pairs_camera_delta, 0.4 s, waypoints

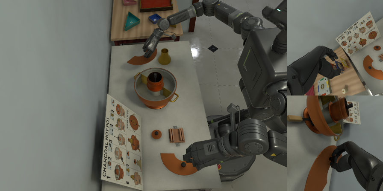R 22 -278 1455, -43 39 82, -29 80 -53, 17, tips 16 30 124, 24 64 126, 6 62 125, -10 42 56, -22 42 51. L 187 209 730, 6 56 83, 100 -6 -3, 36, tips 15 -21 124, 24 -72 126, 6 -73 125, -10 -40 65, -21 -39 59. Base. Camera 1932, -6 -57 -82

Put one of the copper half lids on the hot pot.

R: position x=+57 y=-21 z=-41 rotation rx=-1.7 ry=-14.6 rz=-21.5 grip=-15 thumb thumb_x=+0 thumb_y=+21 thumb_z=-7 index index_x=-2 index_y=-12 index_z=-3 middle middle_x=+0 middle_y=-11 middle_z=-5 ring ring_x=+0 ring_y=+1 ring_z=+0 little little_x=+0 little_y=+0 little_z=+0 | L: position x=+0 y=+0 z=+0 rotation rx=+0.0 ry=-0.1 rz=+0.0 grip=-1 thumb thumb_x=+0 thumb_y=+0 thumb_z=+0 index index_x=+0 index_y=+0 index_z=+0 middle middle_x=+0 middle_y=+0 middle_z=+0 ring ring_x=+0 ring_y=+0 ring_z=-1 little little_x=+0 little_y=+0 little_z=+0 | base forward=+0 left=+0 turn_left=+0.0
